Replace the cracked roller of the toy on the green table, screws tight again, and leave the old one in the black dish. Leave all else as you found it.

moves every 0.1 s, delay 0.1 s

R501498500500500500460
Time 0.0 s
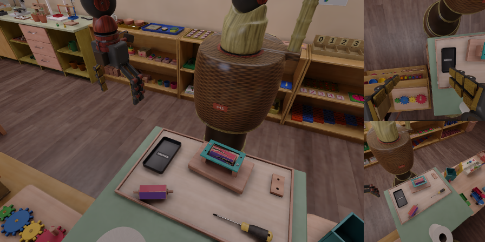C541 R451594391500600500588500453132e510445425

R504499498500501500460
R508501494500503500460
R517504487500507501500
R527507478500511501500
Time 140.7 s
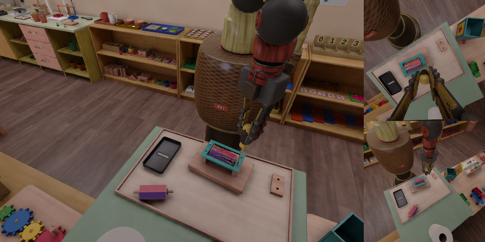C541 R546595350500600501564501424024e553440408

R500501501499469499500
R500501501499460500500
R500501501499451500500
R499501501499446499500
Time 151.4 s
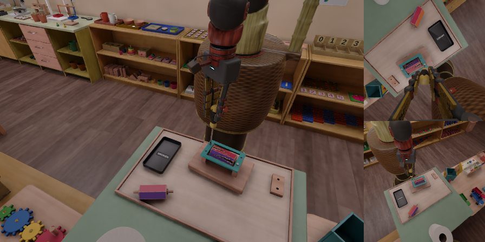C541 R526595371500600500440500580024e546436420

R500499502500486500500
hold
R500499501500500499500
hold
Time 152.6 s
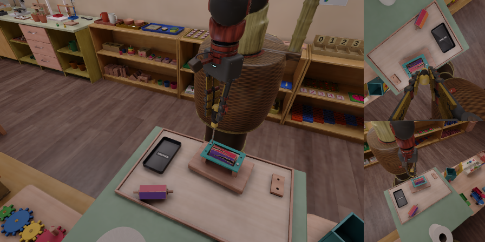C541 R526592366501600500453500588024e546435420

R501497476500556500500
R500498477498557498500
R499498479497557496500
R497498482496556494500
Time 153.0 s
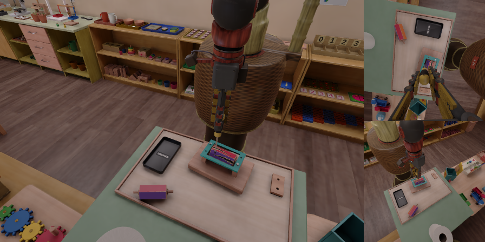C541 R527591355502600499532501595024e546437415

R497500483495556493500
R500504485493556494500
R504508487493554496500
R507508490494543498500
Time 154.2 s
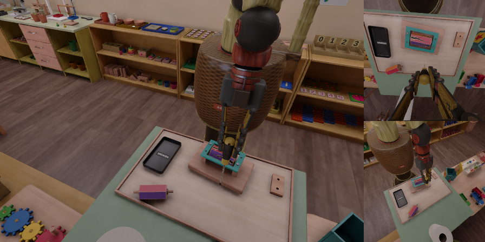C541 R533600340490597477594502465024e549441407

R508505493497523501500
R509507490496527502500
R510509487495531502500
R512510485495534502500
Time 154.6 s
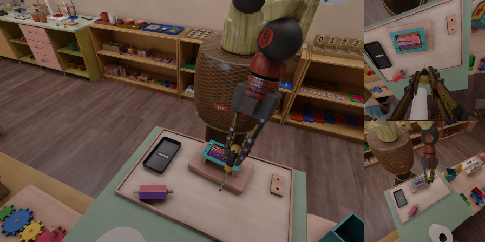C541 R536603336479595479575502434024e555450411

R513512479496539504500
R514514471496544505500
R513515467497545506500
R509515469498541506500
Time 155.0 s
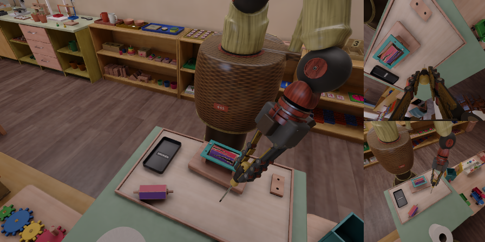C541 R542609326464593491526501403024e561463402

R505514470499537505500
R505517473499533503500
R509521473498530501500
R515525477496522496506
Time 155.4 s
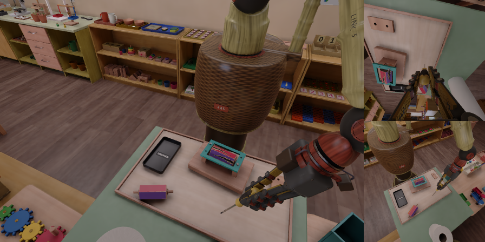C541 R545617313458590513473502404024e566480382

R522525483494510489500
R524529490492502484500
R521532493490499482500
R516534494491499481500
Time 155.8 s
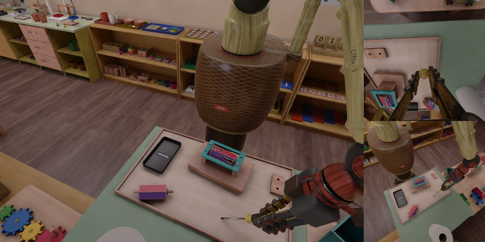C541 R554628306473595512459500409025e566489374

R511533495492499483500
R507528498493499486500
R504520500495499490500
R501510501496499494500
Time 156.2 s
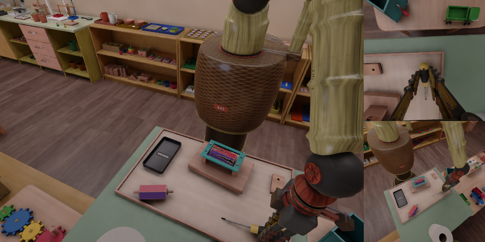C541 R559642304494600503459500409025e561494372

R500503501
hold
hold
R500499501500500499519
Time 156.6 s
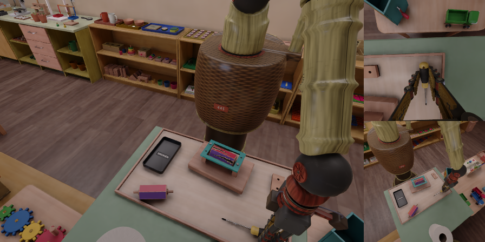C541 R559644303496600501460500408025e560495372

hold
hold
hold
hold
hold
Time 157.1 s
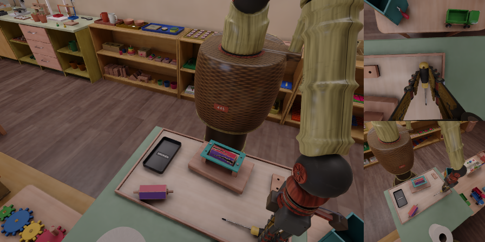C541 R559644303497600502460500408024e560496372

hold
hold
hold
hold
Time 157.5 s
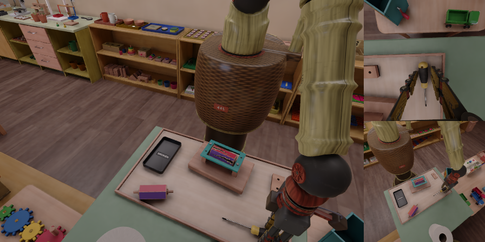C541 R559644303497600501460500408043e560496372

hold
hold
R500490501
R499481503
R497471507500501500500
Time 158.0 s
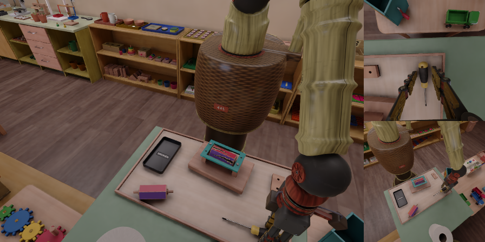C541 R559643304497600501460500408044e560495373

R494467516500501500540
R488468529500502500540
R482474542500503499540
R480479549500504499540
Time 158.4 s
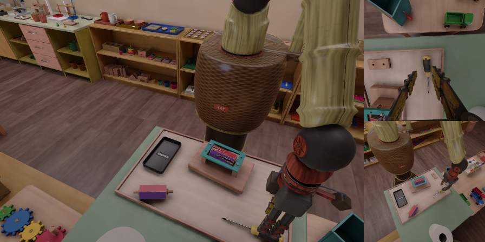C541 R557631310497600501458499409044e558484380

R479482551500504499540
R480485552500504499540
R479487552501503499540
R479488553501503500537
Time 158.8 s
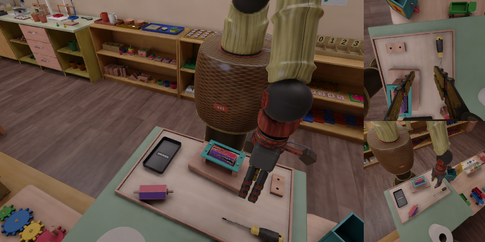C541 R548624330499600499453499412061e554471395

R479489552501504500500
R481491548501504499500
R483491540501503499500
R488494529
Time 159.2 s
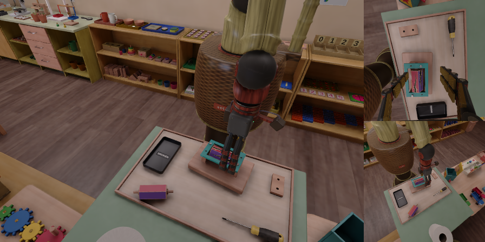C541 R539619351500600499449499414096e550463409

R493496518501501500500
R497498509
hold
hold
